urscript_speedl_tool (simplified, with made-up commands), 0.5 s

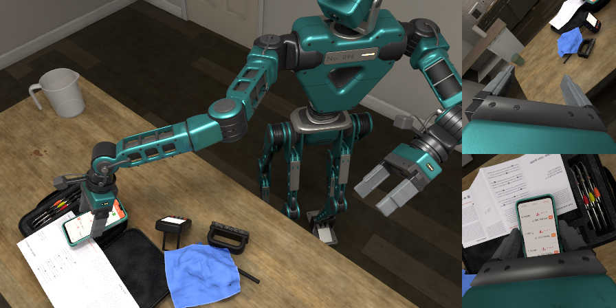R -378 853 507, -38 89 -24, -53 0 85, 78. L 268 633 419, -74 50 -46, -8 60 79, 94. Camera 946, -1 76 65, 100 2 0

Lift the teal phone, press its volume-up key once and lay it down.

right: speedl(in_tool([-0.016, 0.004, 0.040, 0.00, 0.01, -0.01]), a=5)
right: rq_move(92)
left: speedl(in_tool([0.000, 0.000, 0.000, 0.00, 0.00, 0.00]), a=5)
left: rq_move(0)
